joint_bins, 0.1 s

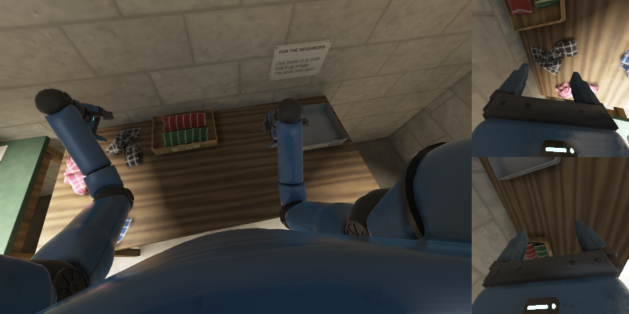R joints 3 9 124 1 -113 -92, 507 -236 269, 34 0 -94, -94 1 -34, 93. L joints 22 34 90 7 -105 51, 638 404 299, 35 0 -94, -88 35 -32, 83. Torso joints 797. Base. Camera 95 -15 885, 47 -9 -88, -19 -98 0

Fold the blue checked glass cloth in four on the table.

129 128 128 128 128 128 253 128 128 128 128 128 128 226 128 125 146 128
